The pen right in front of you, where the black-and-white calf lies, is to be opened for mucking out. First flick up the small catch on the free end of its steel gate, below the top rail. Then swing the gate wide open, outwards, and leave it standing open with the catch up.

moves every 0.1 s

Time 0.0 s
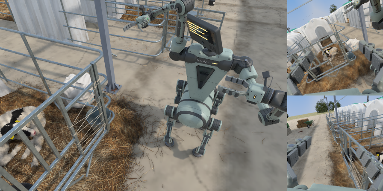C543 R481612523444507417424536554116e555574507 L587624403419507558558519579116e670687407

R500500500500500500460
R498498497501500500460
R495495493502499500460
R490491486505498500460
R483487478508497500460
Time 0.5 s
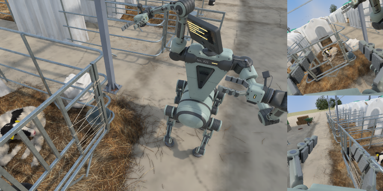C543 R477609518446512417423533554086e555575503 L587624403419507558558519579116e670687407

R477489470511497499460
R471495465514498500460
R469508466515499501460
R470523470516501501460
R474535478515503501465
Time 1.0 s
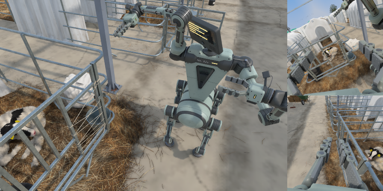C543 R462613501448535422422517560013e550583487 L587624403419507558558519579116e670687407

R479543484513504502500e490520473
R483548491511505502500e490519476
R486550495510505502500e489520476
R488551498510505502500e488522478
R490551500509506501500e488523479
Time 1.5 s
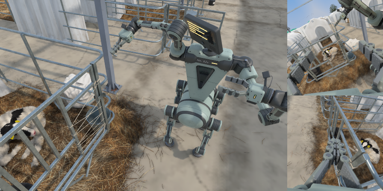C543 R453640497440548435427501568000e544594473 L587624403419507558558519579116e670687407

R491551502508506500500e487523481
R492551503508506501500e487524482
R492551504507506501500e486525483
R493550505507506500500e484526485
R493550506507506500500e485528485
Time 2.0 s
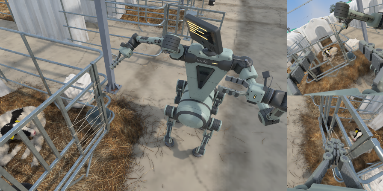C543 R449669499433555450435490576000e536607463 L587624403419507558558519579116e670687407

R494550507507506500500e486529486
R494551507506506500500e484531488
R494550507506505499500e485533487
R494550508506506499500e486534489
R494550508506506499500e488535490
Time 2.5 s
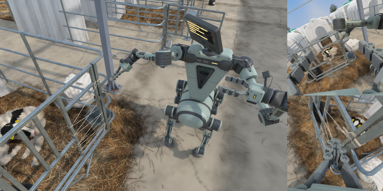C543 R445697503429560464444482581000e527625457 L587624403419507558558519579116e670687407

R494550509506506499500e489536492
R493550510506506499500e491537492
R493550510506506499500e492537494
R493550510506506499500e494536495
R492549510507506498500e496536497
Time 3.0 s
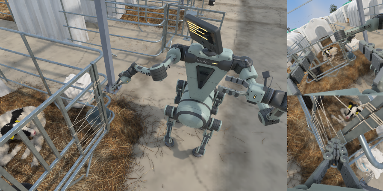C543 R441725509427565479453473584000e521646453 L587624403419507558558519579116e670687407

R491548510507506498500e496534499
R491542509506505498500
R492532508504504498500e503533498
R493524507504504498500e521556495
R492522505504504498500e536576497
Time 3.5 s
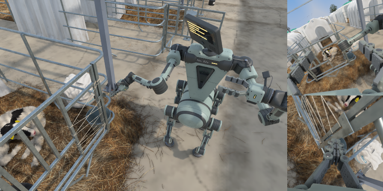C543 R436744514428569492459467585000e523669452 L587624403419507558558519579116e670687407

R490525505505503498500e524558504
R488525506505503498500
R487517505
R491510503502501500500
R495504502
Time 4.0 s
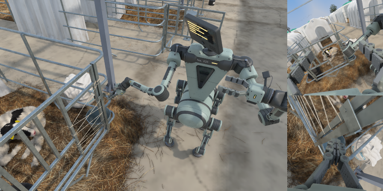C543 R430754516429571499462462584000e527686455 L587624403419507558558519579116e670687407

R499501500500500500500
hold
hold
R497499501
R494498502501499500500
R492493504502498500500
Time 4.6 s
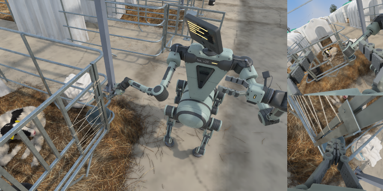C543 R429754516429571499461462584000e526686455 L587624403419507558558519579116e670687407

R491486505503497500500e491495502
R494481504505494500500e494494500
R498478503508492500500e500497499
R497472500510491502500e504498498
R495472497511489502500
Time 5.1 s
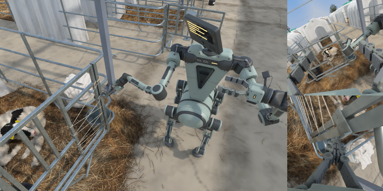C543 R427745519430572500451453573000e525685455 L587624403419507558558519579116e670687407

R493475493511488502500
R492476489511488502500
R491478486511488502500
R490481484511488502500e507501497
R491484482511488502500e508501497
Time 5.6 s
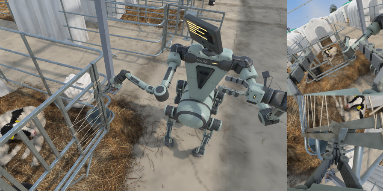C543 R425734514430572500437439549000e528686454 L587624403419507558558519579116e670687407

R491487481510489502500e508503498
R493490484507491502500e506503499
R496493488504494502500
R497495492
hold
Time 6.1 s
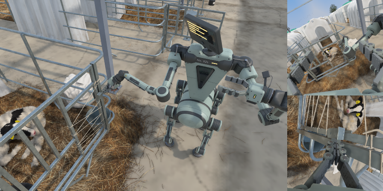C543 R422731509430571501433434533000e531687454 L587624403419507558558519579116e670687407

R498497495499498501500
hold
hold
R503495497
R508491498498499501500
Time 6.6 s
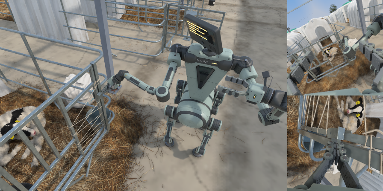C543 R423731509430571500432434532000e531687454 L587624403419507558558519579116e670687407

R515482494494499499500
R518474490491499496500
R515464485490499494500e494460491
R510457480489498493500
R504453479489498493500
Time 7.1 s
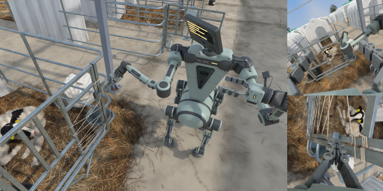C543 R430714503435575487427444540000e530672450 L587624403419507558558519579116e670687407

R498453480490499493500
R493453480490499494500
R490453481490499495500e485457507
R486453482491499495500e485459509
R483454483491499495500e484462512
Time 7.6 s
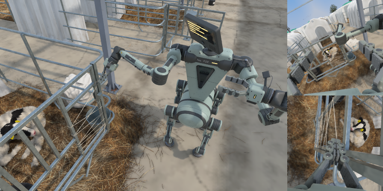C543 R427691493444578473422460547000e523649452 L587624403419507558558519579116e670687407

R479456484491499495500
R476457484491499495500
R473460484490499495500
R470462485490498495500
R466465485490498495500
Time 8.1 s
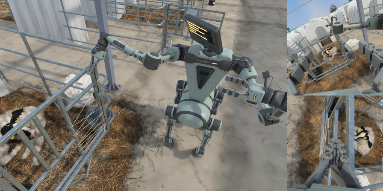C543 R412665483454578457416479551000e511632463 L587624403419507558558519579116e670687407

R462470485489499495500
R457479485489499495500
R454488484489499495500
R457501484491500496500
R463512485493500498500
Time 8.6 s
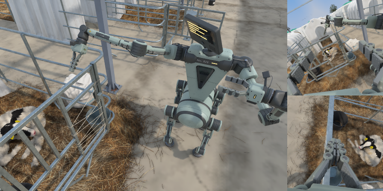C543 R390656475464574443414498551000e492626485 L587624403419507558558519579116e670687407

R471519485
R480523487
R487525487
R491525487
R494520489
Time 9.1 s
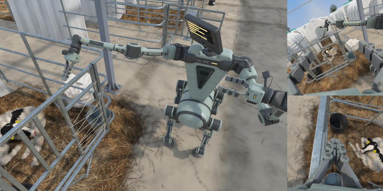C543 R379668468465572440414500551000e485634492 L587624403419507558558519579116e670687407

R498513492
R500506496
hold
R500501500
hold
hold
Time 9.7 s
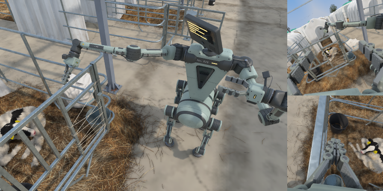C543 R379671465464572440414500551000e485636491 L587624403419507558558519579116e670687407

R503499499
R508499497
R515500494499498500500
R521500491499495500500
R532500487498493501500
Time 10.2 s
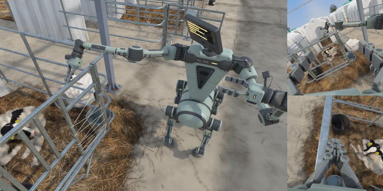C543 R385671463466571438412500548000e489635484 L587624403419507558558519579116e670687407

R542500482498492501500
R548500477499492500500
R548500474500493500500
R548500471501494499500
R547500469502495499500
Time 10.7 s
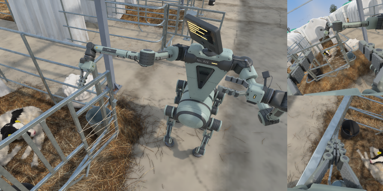C543 R410671451473569433407500537000e507631466 L587624403419507558558519579116e670687407

R545500467502494499500
R544500465502493499500
R542500463502493499500
R541500462501491499500
R540500461500489499500
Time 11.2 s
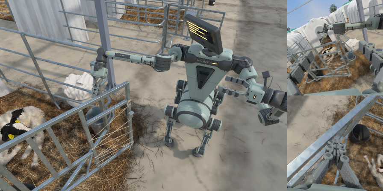C543 R434671431482571432403499524000e528631454 L587624403419507558558519579116e670687407

R538500460499489499500
R536500458498488500500
R535501456497488500500
R533501455496488500500
R532500453495488500500
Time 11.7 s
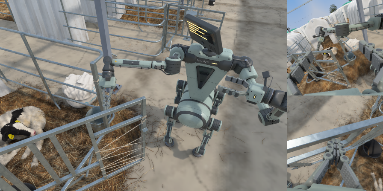C543 R454672407498568427400500502000e540633450 L587624403419507558558519579116e670687407

R529500453494489500500
R527500451493491500500
R524501451492493499500
R524501449491494499500
R520502449491497499500
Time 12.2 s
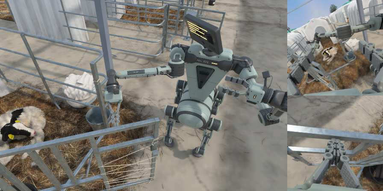C543 R468672380512558419401500485000e544636448 L587624403419507558558519579116e670687407

R518501447490500499500
R515501447489503499500
R514501446488505499500e506508497
R511501446488508499500e505505498
R508501446488511499500e504500500
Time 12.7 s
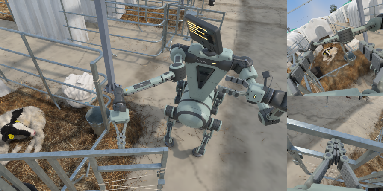C543 R477673350509540409400500490000e546640446 L587624403419507558558519579116e670687407

R505501446488514500500e502501500
R502499446488516501500
R500500449489517501500
R497501453490517502500
R495501463492514502500
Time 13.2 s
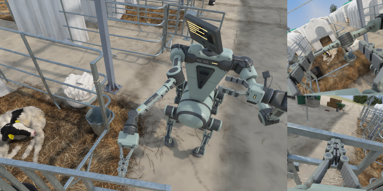C543 R479673321482520404402500518000e543649446 L587624403419507558558519579116e670687407

R495501473494510501500
R496500487496506501500
R497499497
hold
hold
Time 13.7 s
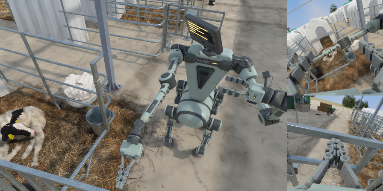C543 R478673314473514405404500527000e534657447 L587624403419507558558519579116e670687407

hold
hold
R500499506502500500540
R500499514504499499540
R502495526506497499540e536468494
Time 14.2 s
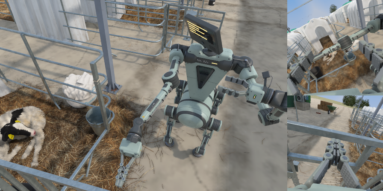C543 R478673317474517405404500526000e540653446 L587624403419507558558519579116e670687407

R501495537509495498540
R499494545512494498540
R494494550514493498540
R490494552515493497540
R487494552514494497540e499474507
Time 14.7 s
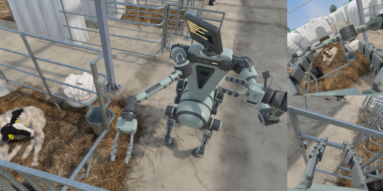C543 R476669342486537408401499515050e554635447 L587624403419507558558519579116e670687407

R486494549512495498540e495477507
R485495545510496498540e492481507
R488496533507497498538
R491498521504498499500
R495499510
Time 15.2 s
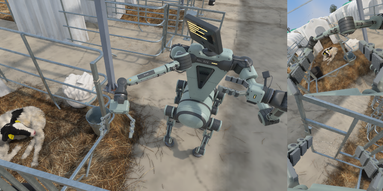C543 R470666362493551414400500508116e551626450 L587624403419507558558519579116e670687407

hold
R499500500501500500500
hold
hold
hold
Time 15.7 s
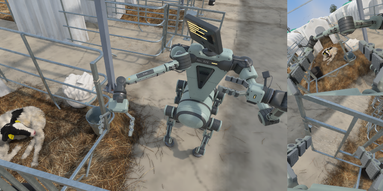C543 R469666363493552415400500508116e551626450 L587624403419507558558519579116e670687407

hold
hold
hold
hold
hold
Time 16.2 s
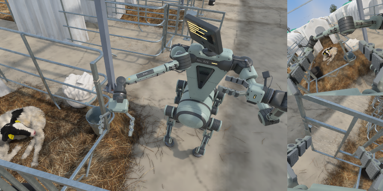C543 R469666363493552415400500508116e551626450 L587624403419507558558519579116e670687407

done
